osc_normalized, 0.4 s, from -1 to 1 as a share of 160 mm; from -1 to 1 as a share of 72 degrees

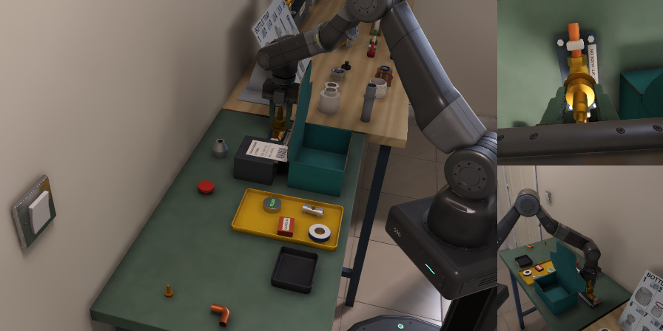R 270 -567 78, 0 0 -100, -79 62 0, 36. Base. Camera 902 676 887, -32 -75 -58, -93 37 4

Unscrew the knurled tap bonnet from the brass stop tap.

[-0.003, -0.001, 0.002, 0.005, -0.005, 0.338, 0.16, 0.000, 0.000, 0.000]
